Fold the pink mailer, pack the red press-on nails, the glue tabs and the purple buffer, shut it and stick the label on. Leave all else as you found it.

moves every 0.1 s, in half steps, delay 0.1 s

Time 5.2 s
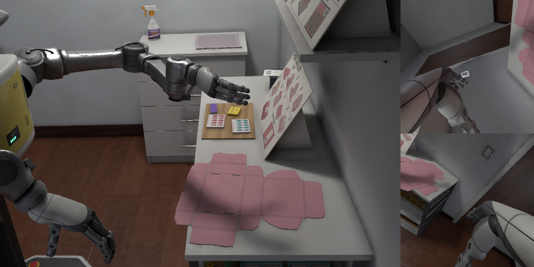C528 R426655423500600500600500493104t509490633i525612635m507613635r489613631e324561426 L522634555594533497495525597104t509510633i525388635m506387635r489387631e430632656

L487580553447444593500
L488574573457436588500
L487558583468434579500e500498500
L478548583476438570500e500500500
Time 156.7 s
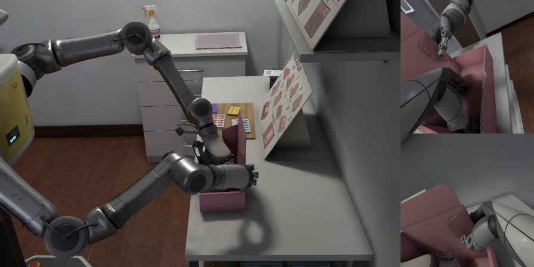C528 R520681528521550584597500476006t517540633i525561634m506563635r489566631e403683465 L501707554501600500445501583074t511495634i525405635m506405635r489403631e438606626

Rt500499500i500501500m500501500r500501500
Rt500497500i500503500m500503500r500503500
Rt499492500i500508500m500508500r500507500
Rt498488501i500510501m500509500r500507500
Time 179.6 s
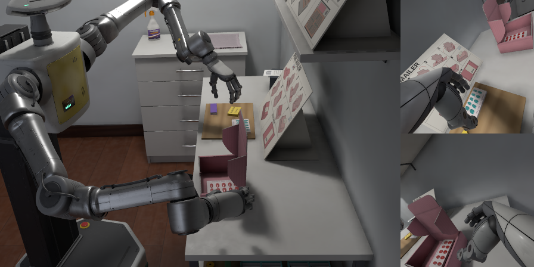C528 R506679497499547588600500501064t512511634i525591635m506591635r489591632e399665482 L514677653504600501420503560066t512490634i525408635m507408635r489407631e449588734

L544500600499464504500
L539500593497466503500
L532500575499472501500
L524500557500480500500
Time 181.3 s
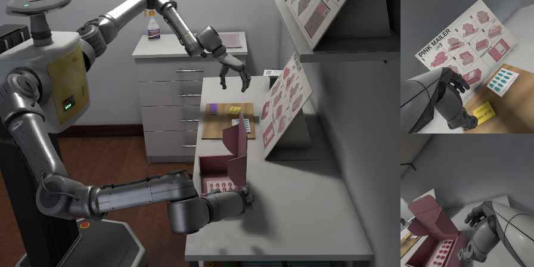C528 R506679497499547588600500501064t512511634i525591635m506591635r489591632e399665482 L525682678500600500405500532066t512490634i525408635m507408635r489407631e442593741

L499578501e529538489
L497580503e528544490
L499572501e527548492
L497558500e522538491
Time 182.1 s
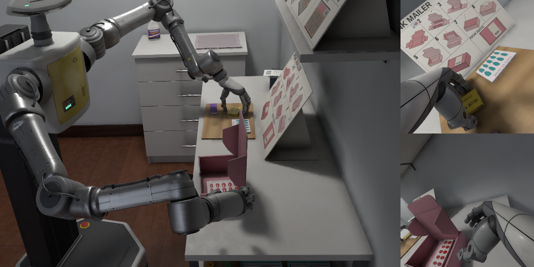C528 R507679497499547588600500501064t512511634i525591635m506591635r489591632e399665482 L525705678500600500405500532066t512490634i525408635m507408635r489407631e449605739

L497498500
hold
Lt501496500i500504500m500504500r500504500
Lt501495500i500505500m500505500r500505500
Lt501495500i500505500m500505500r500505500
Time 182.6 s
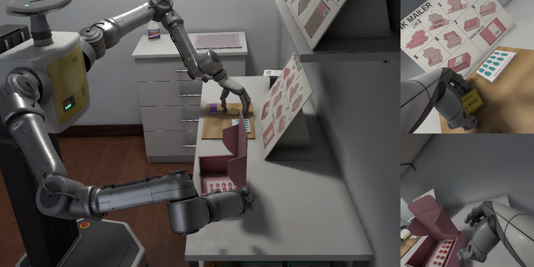C528 R507679497499547588600500501064t512511634i525591635m506591635r489591632e399665482 L525705678500600500405500532062t512488634i525410635m507410635r489409631e449605739

Lt501496500i500505500m500505500r500505500
Lt501496500i500505500m500505500r500505500
Lt501496500i500505500m500505500r500505500
Lt501496500i500505500m500505500r500505500
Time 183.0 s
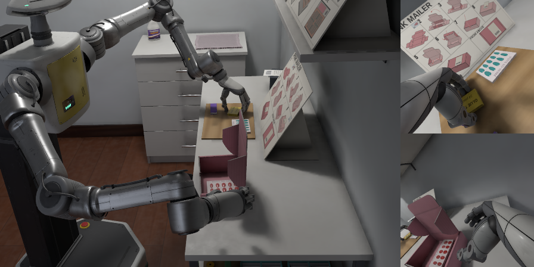C528 R507679497499547588600500501064t512511634i525591635m506591635r489591632e399665482 L525705678500600500405500532050t513483634i525417635m507416635r489416631e449605739

Lt501496500i500505500m500505500r500505500
Li500505500m500505500r500505500
Lt500501500i500505500m500505500r500505500
Lt500497500i500501500m500501500r500505500
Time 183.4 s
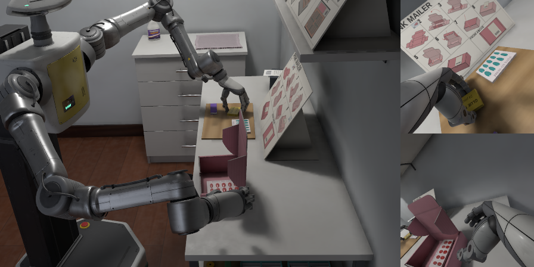C528 R507679497499547588600500501064t512511634i525591635m506591635r489591632e399665482 L525705678500600500405500532043t513480634i525422636m506422636r489422631e449605739

Lt501489499i500503499m500501499
Lt502481497i499506499m500502499r500501500
Lt502481496i499508498m500503498r500502500
Lt501481496i499510498m500506498r500503499
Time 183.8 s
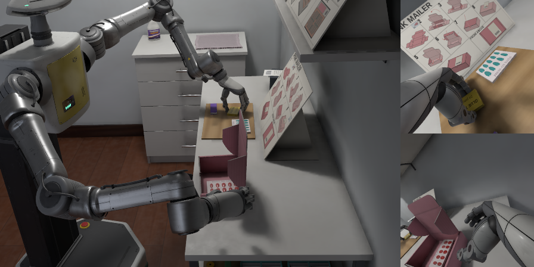C528 R506679497499547588600500501064t512511634i525591635m506591635r489591632e399665482 L525705678500600500405500532041t514479634i525422635m507422635r489423632e449605739

Lt501483497
Lt501483497
Lt501483497m500506499
Lt501482496
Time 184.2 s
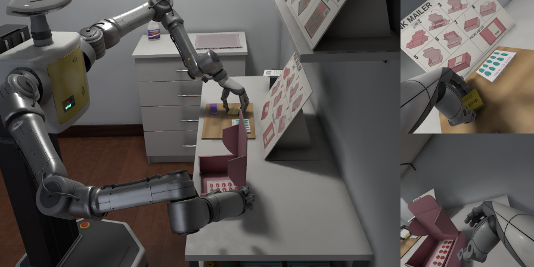C528 R507679497499547588600500501064t512511634i525591635m506591635r489591632e399665482 L525705678500600500405500532040t514479634i525423635m507422635r489423631e449605739

L497482500t501482496
L497452500t501482497
L497418500t501482497
L497398497t501482496
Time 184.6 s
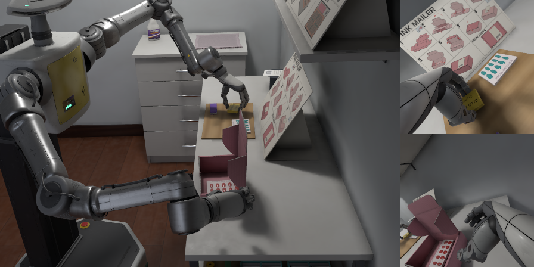C528 R507679497499547588600500501064t512511634i525591635m506591635r489591632e399665482 L525699679500600500405500532040t514478634i525423635m507422635r489423631e447602740

L488402481500506500500t501482496
L475422450500516500500t501482496
L463450425500522500500t501482496e510470480
L455474407501524501500t501482496
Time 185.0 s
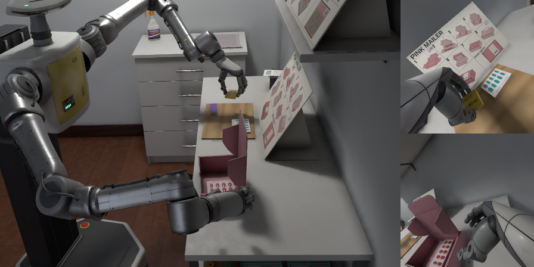C528 R506679497499547588600500501064t512511634i525591635m506591635r489591632e399665482 L521680670501600499409501541040t514478634i525423635m507422635r489423631e443592740

L452490402501524501500t501482496
L450496400500524500500t501482496
L450498400500524500500t501482496e542496457
L450496400500526500500t501482496e545494451
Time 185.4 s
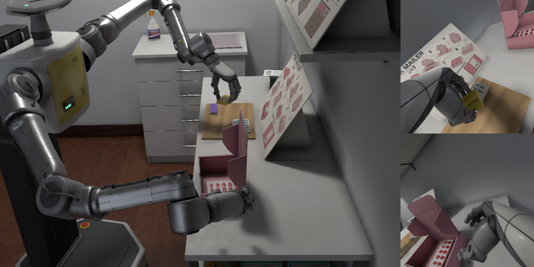C528 R507679497499547588600500501064t512511634i525591635m506591635r489591632e399665482 L512679649500600501417500556040t514478634i525423635m507422635r489423631e450590733

L450494400499526501500t501482496e544494448
L449496402499524501500t501482496e544498446
L450496400497524500500t501482496e545498439
L449496402499524499500t500482496
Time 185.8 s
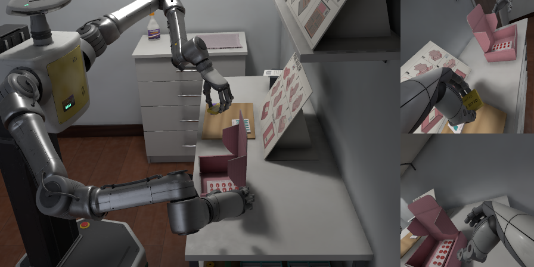C528 R506679497499547588600500501064t512511634i525591635m506591635r489591632e399665482 L503678630500600501427500568040t514478634i525423635m507422635r489423631e457589725

L449496402500526500500t500482496
L449496402500526500500t500482496
L452496402499524501500t500482496e539498419
L453496400497524500500t500482496e536496413
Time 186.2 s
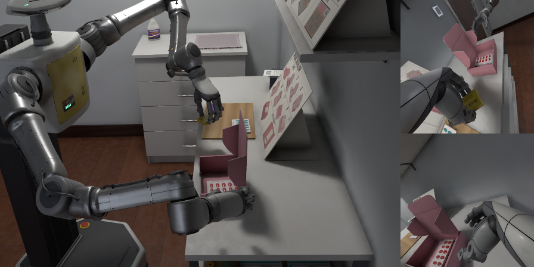C528 R506679497499547588600500501064t512511634i525591635m506591635r489591632e399665482 L493678607500600501442499581040t514478634i525423635m507422635r489423631e468589707

L461496397497520500500t500482496
L473498394499514499500t500482496
L484500393500508500500t500482496
L492500393t500482496e521504392
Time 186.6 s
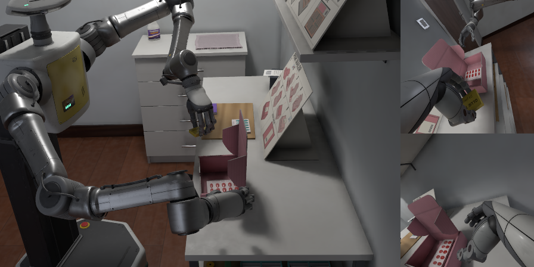C528 R506679497499547588600500501064t512511634i525591635m506591635r489591632e399665482 L487678587500600501451500587040t514478634i525423635m507422635r489423631e473588693

L497498391t500482496e514506390
L498498392t500482496e508508393
L501500392t500482496e502512394
L508502393t500482496e497512394
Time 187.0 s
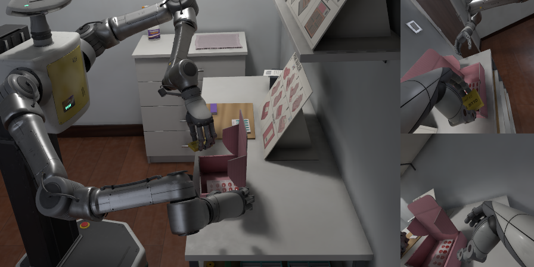C528 R506679497499547588600500501064t512511634i525591635m506591635r489591632e399665482 L487678564499600501452499588040t514478634i525423635m507422635r489423631e477589670

L527506405t500482496e493516404
L559510427t500482496e491518421
L577528451t500482496e496534439
L572554471t500482496e504556455
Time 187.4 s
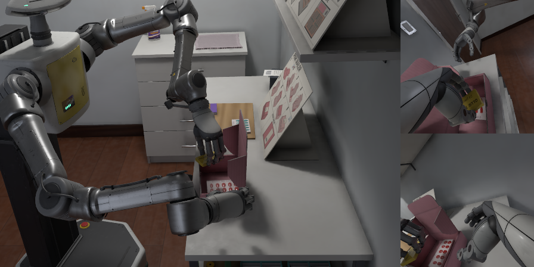C528 R506679497499547588600500501064t512511634i525591635m506591635r489591632e399665482 L498682545499600501452498588040t514478634i525423635m507422635r489423631e475592647

L549574488497500497500t500482496e510572471
L525582499t500482496e514580485
L509570505t500482496e513572495
L502552507t500482496e508556500
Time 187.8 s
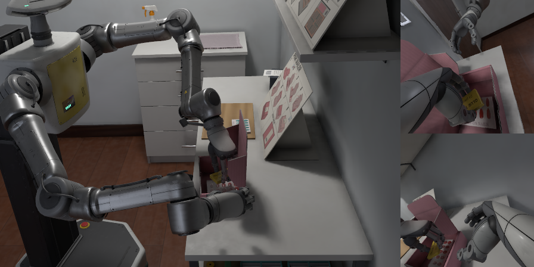C528 R507679497499547588600500501064t512511634i525591635m506591635r489591632e399665482 L504696542500600501452499588040t514478634i525423635m507422635r489423631e477602643

L500532506t500482496
Lt500482496
Lt500482496
Lt500482496
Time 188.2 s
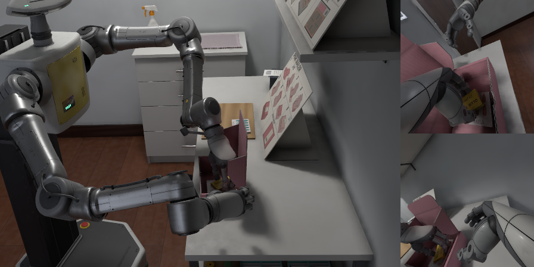C528 R506679497499547588600500501064t512511634i525591635m506591635r489591632e399665482 L504702543500600500452500588040t514478634i525423635m507422635r489423631e478609643

Lt500482496
Lt500482496
Lt500482496
L500498506t499482496
L499498507t499482496
Lt499482496
Lt499482496
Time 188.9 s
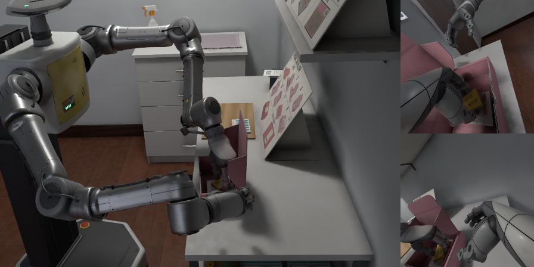C528 R506679497499547588600500501064t512511634i525591635m506591635r489591632e399665482 L505702543500600500452500588040t514478634i525423635m507422635r489423631e478610644

Lt499482496
Lt499487498i500507499m500504499r500502500
Lt500495500i500502500m500501500r500501500
Lt500501500i500499500m500499500r500499500
hold
Li500499500m500499500r500499500
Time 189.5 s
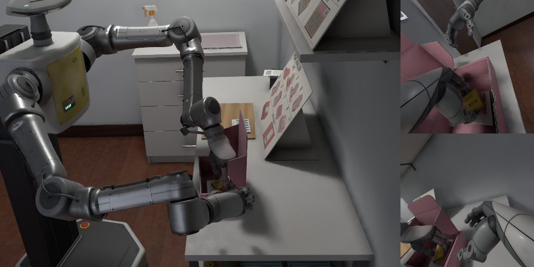C528 R506679497499547588600500501064t512511634i525591635m506591635r489591632e399665482 L505702543500600500452500588042t514480634i525422636m507422636r489423631e478610644

Lt500500499i500499500m500499500r500499500
Lt500502500i500497500m500497500r500497500
Lt499506500i500493500m500493500r500492500
Lt499508500i500492500m500491500r500490500
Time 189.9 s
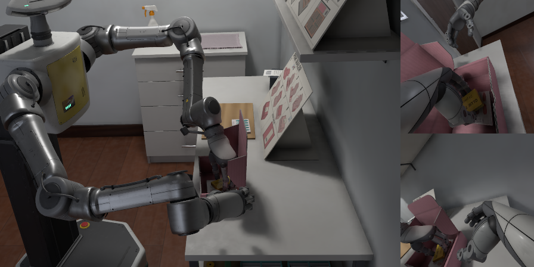C528 R506679497499547588600500501064t512511634i525591635m506591635r489591632e399665482 L505702543500600500452500588046t513482634i525419636m507419636r489420631e478610644

Lt499505500
Li500497500
hold
Lt500499500
hold
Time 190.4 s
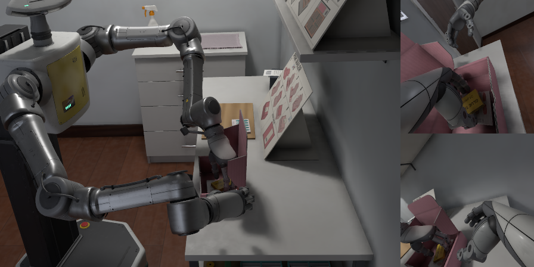C528 R506679497499547588600500501064t512511634i525591635m506591635r489591632e399665482 L505702543500600500452500588060t512487634i525412636m507411636r489411631e478610644

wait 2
L499492501
L497464503
L493432505
L479410514e489424512
L459408524e488420525
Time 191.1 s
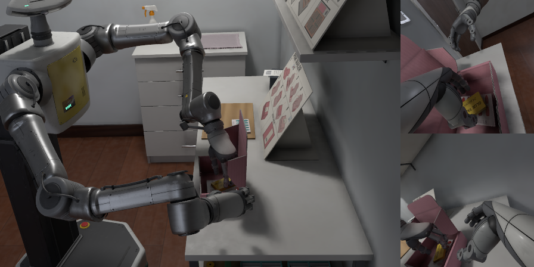C528 R507679497499547588600500501064t512511634i525591635m506591635r489591632e399665482 L504695543500600500452500588059t512487634i525412636m507411636r489411631e478604645

L443426548e495436547
L434448569e502458566
L449468591e504472585
L472480607t500498500i500502500m500502500r500502500e501476596
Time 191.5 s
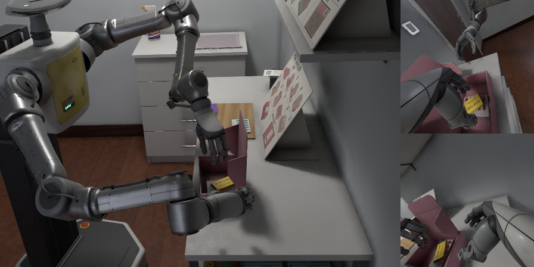C528 R506679497499547588600500501064t512511634i525591635m506591635r489591632e399665482 L494680552501600500452501588060t512487634i525412636m507411636r489411631e477591655

L488488617t501495500i500505500m500505500r500505500e497482601
L492490618t501489499i500506499m500504499e493488605
L495492618501490501500t500499500i500501500m500501500r500501500e488492605
L498492618501480501500t500499500i500502500m500502500r500501500e482494603
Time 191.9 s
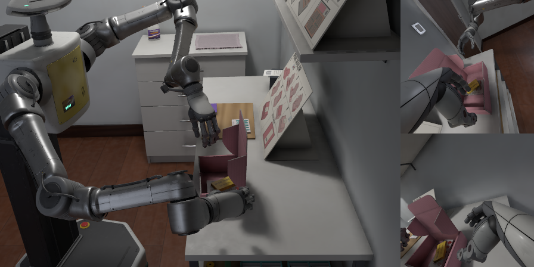C528 R506679497499547588600500501064t512511634i525591635m506591635r489591632e399665482 L490676577501600499451501587048t514480634i525417635m507415635r489415631e475588683

L504496620502474504500t500503500i500499500e476498600
L510498620502470504500e473502597
L514502618501468501500e469506593
L517504618503468500500e464508589
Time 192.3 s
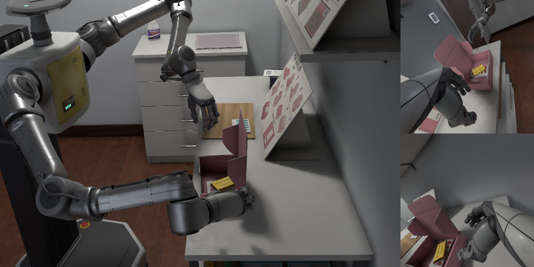C528 R506679497499547588600500501064t512511634i525591635m506591635r489591632e399665482 L490675597500600499438501578049t513482634i525416635m507416636r489416631e471588700

L518504617501468501500e459508590
L519502618501470501500e453506587
L519504618501468501500e450506581
L518504617501468501500e447506573
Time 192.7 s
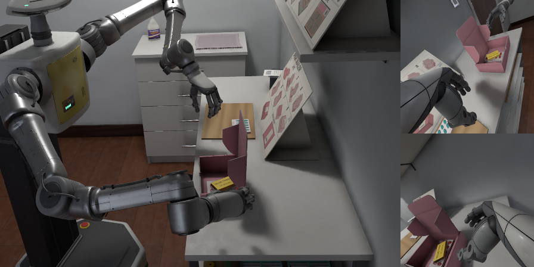C528 R506679497499547588600500501064t512511634i525591635m506591635r489591632e399665482 L493675621500600499422501562050t513482634i525416635m507417636r489416631e461589719

L519502615503468500500e444504570
L518502614501470499500e439508569
L516504615500470500500e438508562
L518502617501468501500
